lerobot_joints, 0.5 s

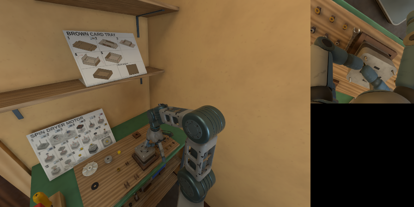R joints 43 -55 -1 122 1 57 -85, 474 -54 127, 2 0 -100, -11 99 0, 3, tips 0 -11 127, 109 0 150, 0 11 127, -110 0 149. Torso joints 584. Base. Camera 23 129 731, 80 -33 -50, -38 -93 0
{"j1.pos": 43.3, "j2.pos": -55.1, "j3.pos": -0.8, "j4.pos": 122.5, "j5.pos": 0.5, "j6.pos": 57.4, "j7.pos": -84.8, "grip.pos": 2, "thumb_x.pos": 0.0, "thumb_y.pos": -11.0, "thumb_z.pos": 127.4, "index_x.pos": 109.2, "index_y.pos": 0.0, "index_z.pos": 149.5, "middle_x.pos": 0.0, "middle_y.pos": 11.2, "middle_z.pos": 127.5, "ring_x.pos": -110.4, "ring_y.pos": 0.0, "ring_z.pos": 148.8, "t1.pos": 583.7, "forward.pos": 0.0, "left.pos": 0.0, "turn_left.pos": 0.0}

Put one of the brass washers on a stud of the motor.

{"j1.pos": 41.9, "j2.pos": -55.3, "j3.pos": -0.6, "j4.pos": 122.5, "j5.pos": 0.2, "j6.pos": 58.2, "j7.pos": -81.9, "grip.pos": 0, "thumb_x.pos": 0.0, "thumb_y.pos": -9.7, "thumb_z.pos": 126.2, "index_x.pos": 109.1, "index_y.pos": 0.0, "index_z.pos": 149.6, "middle_x.pos": 0.0, "middle_y.pos": 9.1, "middle_z.pos": 126.1, "ring_x.pos": -111.1, "ring_y.pos": 0.0, "ring_z.pos": 148.3, "t1.pos": 583.7, "forward.pos": 0.1, "left.pos": 0.0, "turn_left.pos": 0.0}
